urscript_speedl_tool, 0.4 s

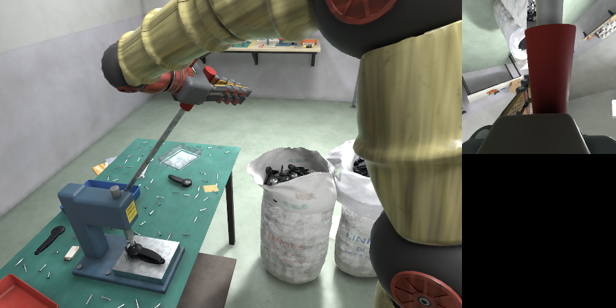R 6 241 671, 68 40 62, -42 -48 77, 18. Base. Camera 1532, -2 53 85, 100 4 0

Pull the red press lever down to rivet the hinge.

speedl(in_tool([0.029, -0.219, 0.139, 0.64, 0.36, 0.29]), a=5)
rq_move(221)
set_base([0.000, 0.000, 0.000])
